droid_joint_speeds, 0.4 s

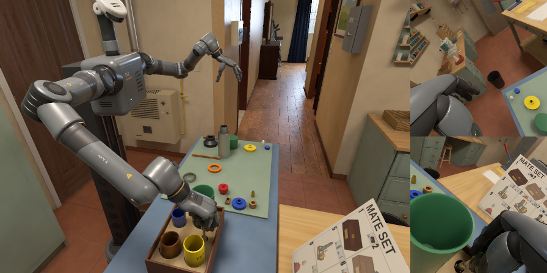R joints 21 99 -60 81 -47 19 149, 512 -541 123, -1 4 -100, 100 -8 -1, 6, tips 15 34 123, 24 52 124, 6 59 125, -14 43 56. L joints 42 60 -21 125 53 -96 51, 568 215 376, 0 0 -100, -100 0 0, 96, tips 17 13 122, 29 -106 123, 6 -107 125, -18 -107 121. Torso joints 802. Base. Camera 589 -1009 663, -12 88 -46, 99 11 -4

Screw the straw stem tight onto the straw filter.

[0.00, -0.03, 0.01, -0.03, 0.01, 0.01, -0.04, 0.89, -0.004, -0.039, 0.011, 0.000, 0.022, 0.006, 0.000, 0.027, 0.009, 0.000, 0.000, 0.000, 0.00, 0.00, -0.01, -0.01, 0.00, 0.01, -0.01, 0.00, 0.000, 0.000, 0.000, 0.000, 0.000, 0.000, 0.000, 0.000, 0.000, 0.000, 0.000, 0.000, 0.000, 0.000, 0.000, 0.000]
